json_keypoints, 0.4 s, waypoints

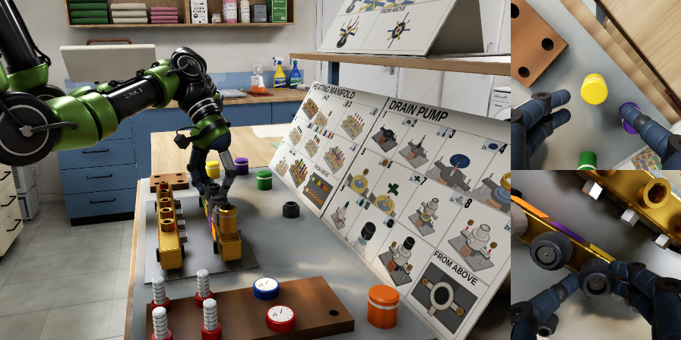R 510 40 93, 0 0 -100, -62 79 0, 30, tips 0 -25 145, 12 22 147, -12 22 147. L 554 359 107, 0 0 -100, 76 65 0, 54, tips 0 36 145, 12 -35 146, -12 -35 146. Base. Camera 403 -755 377, 23 93 -30, 97 -25 -2
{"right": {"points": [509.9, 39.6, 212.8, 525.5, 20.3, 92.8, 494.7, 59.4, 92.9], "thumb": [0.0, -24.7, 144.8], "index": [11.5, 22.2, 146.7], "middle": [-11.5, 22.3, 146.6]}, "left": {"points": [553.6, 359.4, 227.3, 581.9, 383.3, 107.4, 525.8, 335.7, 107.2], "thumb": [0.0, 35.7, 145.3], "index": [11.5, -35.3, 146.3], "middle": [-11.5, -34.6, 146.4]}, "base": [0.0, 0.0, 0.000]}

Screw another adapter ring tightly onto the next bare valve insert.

{"right": {"points": [510.0, 39.9, 213.4, 537.6, 33.9, 93.4, 483.0, 46.3, 93.3], "thumb": [0.0, -27.2, 144.7], "index": [11.5, 25.6, 146.8], "middle": [-11.5, 24.3, 146.6]}, "left": {"points": [553.2, 358.9, 227.7, 581.6, 382.7, 107.7, 525.4, 335.1, 107.6], "thumb": [0.0, 35.2, 145.0], "index": [11.5, -35.4, 146.2], "middle": [-11.5, -34.6, 146.5]}}
